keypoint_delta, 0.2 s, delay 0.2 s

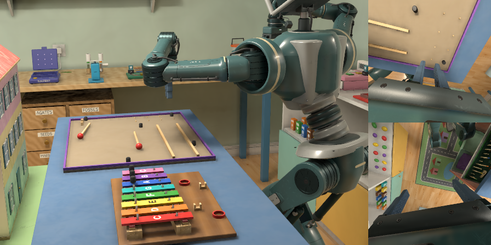R 376 277 2068, 0 100 0, -75 0 -66, 110. L -65 394 1854, 0 100 0, -19 0 98, 23. Base. Camera 505, 0 26 96, 100 2 0

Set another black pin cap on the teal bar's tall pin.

R500500500 L505518559500500503500500503 B500500500
